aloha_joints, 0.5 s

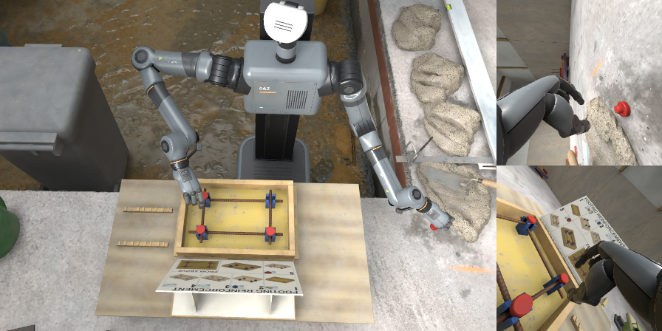R joints -42 81 18 141 42 -26 22, 467 -304 355, 37 1 -93, 80 50 32, 28, tips 17 15 123, 26 77 125, 6 44 75, -13 40 66. L joints -3 22 19 66 -50 -40 33, 413 696 108, -27 71 -65, -87 -47 -16, 19, tips 17 -22 124, 26 -71 125, 6 -43 75, -13 -40 67. Torso joints 583. Base. Camera 948 -73 1609, -45 -3 -89, -4 100 -1
[-0.048, 0.378, 0.326, 1.154, -0.867, -0.705, 0.576, 0.20, 0.017, -0.022, 0.124, 0.026, -0.071, 0.125, 0.006, -0.043, 0.075, -0.013, -0.040, 0.067, -0.725, 1.410, 0.310, 2.459, 0.735, -0.452, 0.385, 0.29, 0.017, 0.015, 0.123, 0.026, 0.077, 0.125, 0.006, 0.044, 0.075, -0.013, 0.040, 0.066, 0.583, 0.000, 0.000, 0.000]

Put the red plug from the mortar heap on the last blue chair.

[-0.005, 0.403, 0.278, 0.962, -1.092, -0.679, 0.827, 0.20, 0.016, -0.022, 0.124, 0.025, -0.072, 0.125, 0.006, -0.043, 0.075, -0.013, -0.040, 0.067, -0.726, 1.411, 0.312, 2.459, 0.737, -0.453, 0.385, 0.29, 0.017, 0.016, 0.123, 0.026, 0.076, 0.125, 0.006, 0.044, 0.074, -0.013, 0.040, 0.066, 0.583, 0.000, 0.000, 0.000]
